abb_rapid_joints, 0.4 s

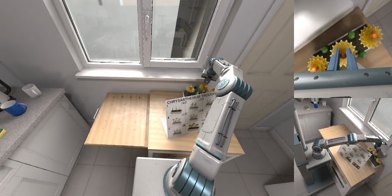R joints 35 58 28 50 -31 57 19, 749 -316 221, 30 -17 -94, -50 -87 0, 15. Torso joints 537. Base. Head 3 46. Camera 4 154 770, 70 3 -72, 5 -100 0
MoveAbsJ [35.4,58.0,28.3,50.4,-31.2,57.2,19.2], vmax, fine, tool0;
g_MoveTo 14.7;
Set_torso [537.4];
Set_base [0.0,0.0,0.0];
Set_head [2.8,45.7];

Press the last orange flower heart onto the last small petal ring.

MoveAbsJ [35.5,57.9,28.1,51.3,-31.3,56.5,19.5], vmax, fine, tool0;
g_MoveTo 11.2;
